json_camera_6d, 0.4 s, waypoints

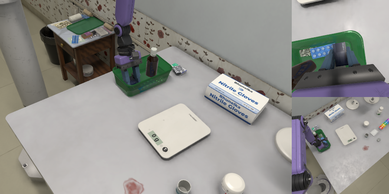R -54 -60 980, 15 89 43, -80 37 -47, 38. Camera 680, 8 -72 -69
{"arm": {"position": [-0.054, -0.060, 0.980], "rotation": [0.579, 0.274, -0.768, -0.801, 0.368, -0.472], "gripper": 0.038}}

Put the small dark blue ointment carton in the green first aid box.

{"arm": {"position": [-0.054, -0.058, 0.982], "rotation": [0.579, 0.275, -0.768, -0.801, 0.368, -0.472], "gripper": 0.053}}
